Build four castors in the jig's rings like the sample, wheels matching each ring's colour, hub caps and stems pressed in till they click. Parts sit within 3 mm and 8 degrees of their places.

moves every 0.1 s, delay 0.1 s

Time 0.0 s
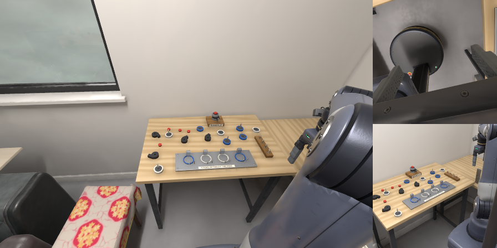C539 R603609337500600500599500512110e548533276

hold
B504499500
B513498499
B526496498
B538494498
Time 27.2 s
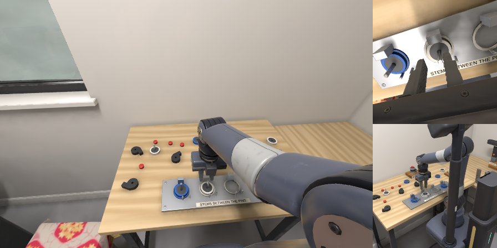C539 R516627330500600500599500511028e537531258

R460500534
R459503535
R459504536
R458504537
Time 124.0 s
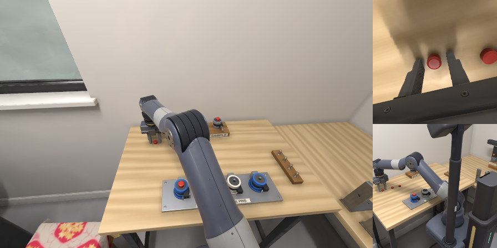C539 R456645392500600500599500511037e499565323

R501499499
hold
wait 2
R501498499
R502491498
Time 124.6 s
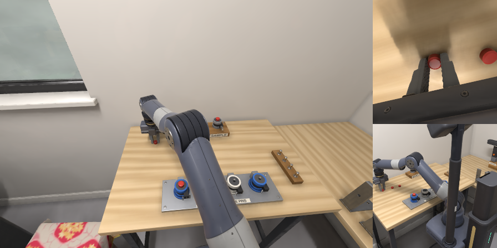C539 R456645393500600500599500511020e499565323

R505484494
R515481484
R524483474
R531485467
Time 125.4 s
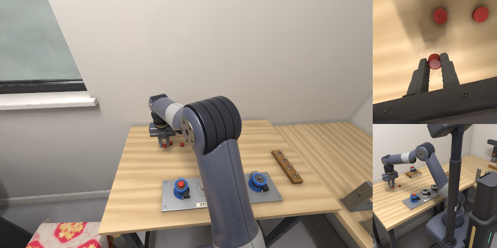C539 R474635375499600500599501511020e512546306

R536489462
R535490462
R536490461
R536490462
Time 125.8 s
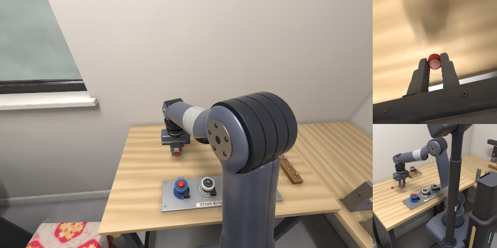C539 R489631358499600500599501511020e523536290

R535490463
R535490462
R535490462
R533492465
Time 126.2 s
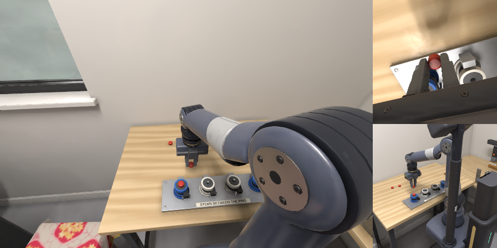C539 R505627342499600500599501511020e532531271

R529496470
R521501478
R513505486
R506504494500499500500
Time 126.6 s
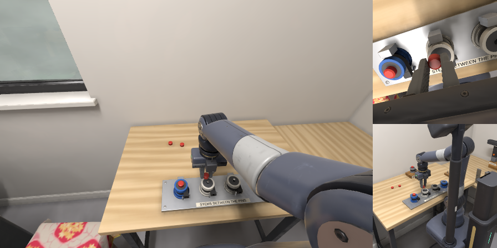C539 R517625329499600500599501511020e537531256

R502501499500499500500
hold
hold
hold
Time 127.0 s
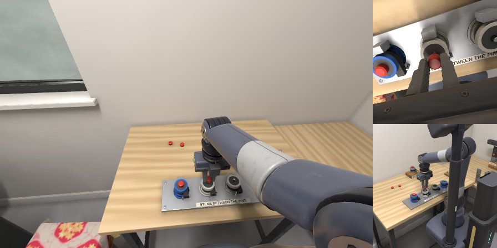C539 R519626328500600500599500512020e538531254

hold
R500501501
hold
hold
hold
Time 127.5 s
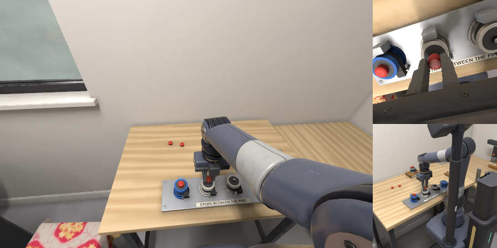C539 R519627328500600500599500512020e538531255

R500504500
R501508500
R501508500
R501507500
hold
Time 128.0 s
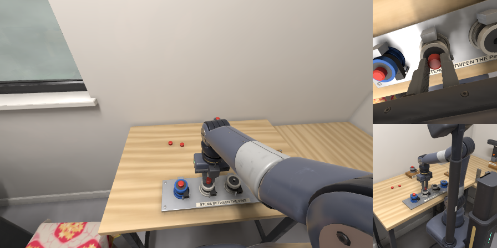C539 R519629328500600500599500512020e537531256

R500503500
hold
hold
R501501500
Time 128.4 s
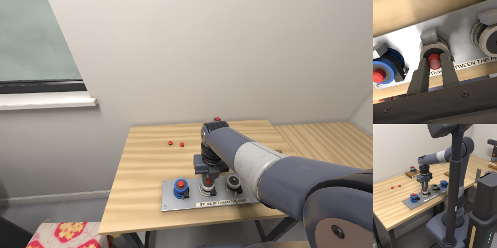C539 R519630328500600500599500512020e537531257

R501503500500500500510
hold
hold
R500500500
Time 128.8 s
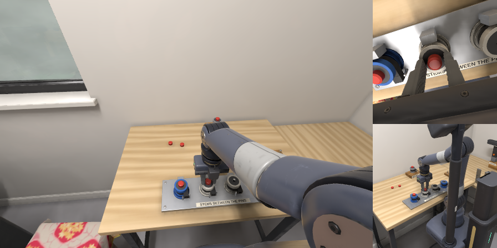C539 R519631328500600500599500512030e537531257

R500499500
R500494500
R500489500
R501491499
hold
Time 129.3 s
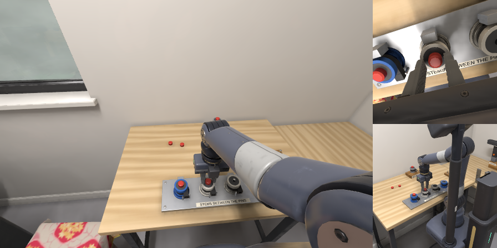C539 R519629328500600500599500512030e537531256

hold
R500500500500500500477
hold
hold
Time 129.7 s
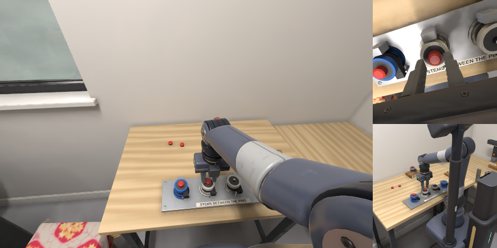C539 R519628328500600500599500512028e537531255

hold
hold
hold
hold
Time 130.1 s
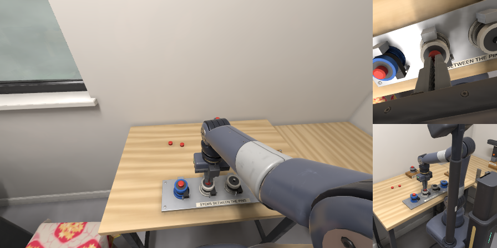C539 R519628328500600500599500512005e537531255

R501503500
R501506500
R500507500
R500509500
R500512500
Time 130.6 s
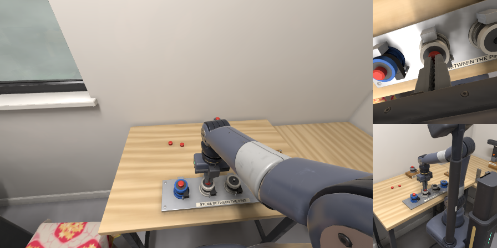C539 R519629328500600500599500512005e537531256

R500514500
R500514500
hold
hold
R501505500
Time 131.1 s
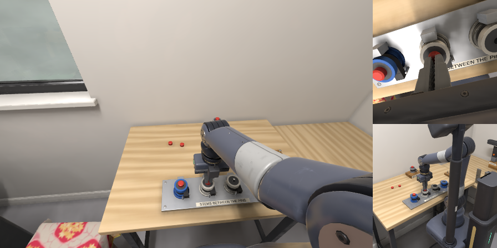C538 R519629328500600501599500512005e537531257

R499496502499500500533
R492489513
R483485526
R476491537
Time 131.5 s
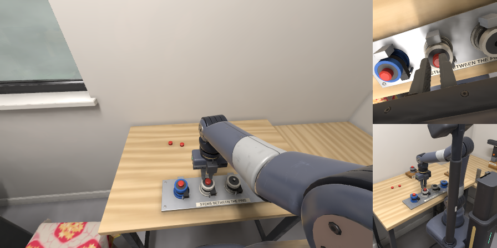C539 R516626332500600500599500512020e537531258

R473499543
R471503546
R471503545
R471504545
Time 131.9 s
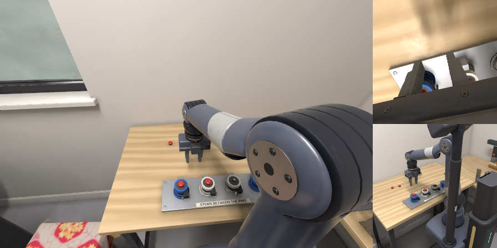C539 R504625350500600499599500512038e531532276

R471504546501501500500
R471504545
R471503545
R471504545
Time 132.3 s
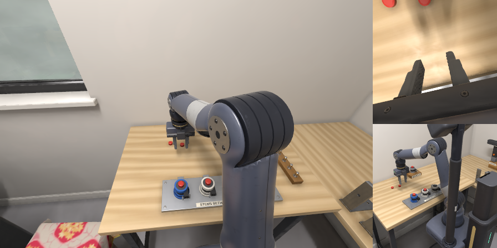C539 R490627369501600500599500511038e522538295

R473507543
R476513538
R480519531
R488520519
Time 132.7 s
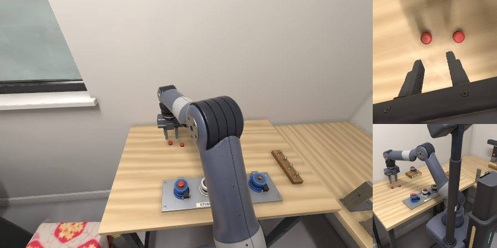C539 R478631387501600500599500511038e513549312

R495517508
R500509502
hold
R501500499
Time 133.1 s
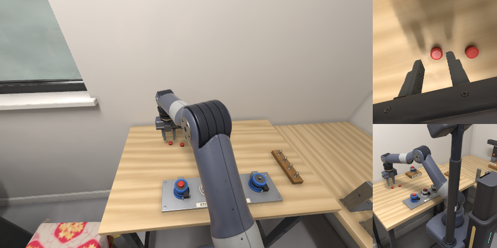C539 R476637391500600500599500511038e510555318

hold
hold
hold
R502498499
R502498498
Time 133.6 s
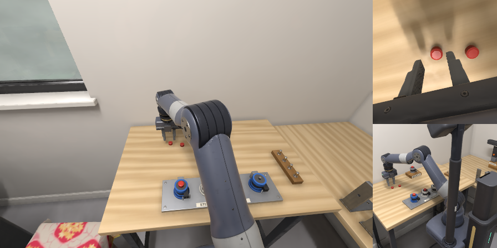C539 R476638391500600500599500511038e510555318

hold
hold
hold
R502507500
R503515500
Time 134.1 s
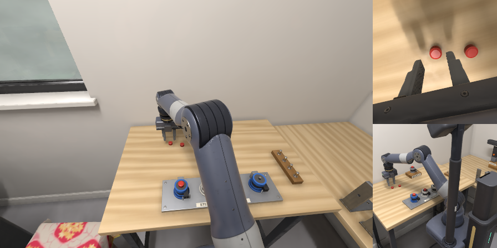C539 R476638391500600500599500511038e510554318

R502519500
R501516499
R501509499
hold
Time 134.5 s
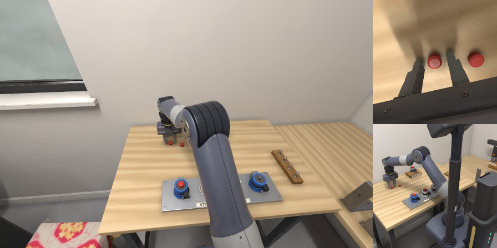C539 R476645391500600500599500511038e509556319

hold
R501499499500500501462
hold
R501499499500500500500
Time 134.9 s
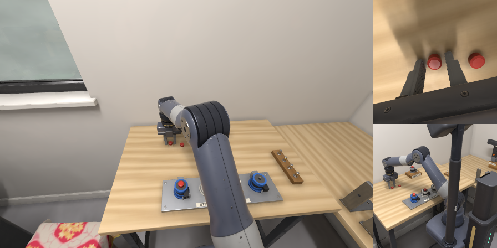C539 R477645391499600500599501511029e509556320

hold
hold
hold
R501498499
R502491498
